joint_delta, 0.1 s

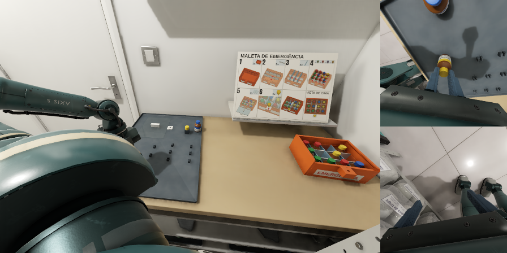R joints -58 4 8 81 -158 25 -39, -104 -301 478, -1 0 -100, -31 95 0, 110. L joints 50 130 -80 127 -63 57 -93, 178 453 911, 5 -27 -96, 99 17 0, 20. Torso joints 371. Base. Head 46 35. Camera 91 63 1315, 57 58 -58, 72 -70 0

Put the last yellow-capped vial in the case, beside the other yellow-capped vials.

L501503505501504505499480 B500500500 E499500
